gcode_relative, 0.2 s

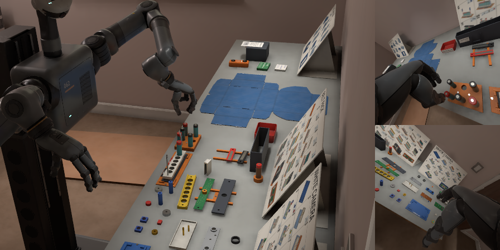R 381 -471 1110, 0 0 -100, 100 0 0, 96, tips 17 -13 122, 29 106 123, 6 107 125, -18 107 121. L 434 226 964, 1 -1 -100, -73 -69 0, 27, tips 17 -25 123, 25 -69 124, 6 -69 125, -13 -40 66. Base. Camera 983 -1344 1789, -29 83 -47, 95 31 -3

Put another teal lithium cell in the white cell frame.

T2 G91 G1 X-1.1 Y4.4 Z-10.7 A-0.2 B-0.1 C2.6 S27.8
